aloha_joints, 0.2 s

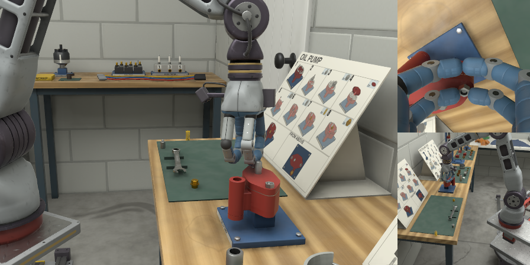R joints 72 16 105 -8 57 -74, 447 -492 96, -10 -7 -99, 99 9 -11, 0, tips 18 -8 131, 18 6 131, -18 12 130, -18 -12 131. Torso joints 231. Camera -215 -723 343, 87 42 -26, 44 -90 2
[1.260, 0.277, 1.836, -0.139, 0.992, -1.283, 0.00, 0.018, -0.008, 0.131, 0.018, 0.006, 0.131, -0.018, 0.012, 0.130, -0.018, -0.012, 0.131, 0.231]

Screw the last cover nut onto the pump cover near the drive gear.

[1.258, 0.278, 1.836, -0.140, 0.993, -1.264, 0.00, 0.018, -0.005, 0.131, 0.018, 0.004, 0.130, -0.018, 0.010, 0.130, -0.018, -0.011, 0.130, 0.231]
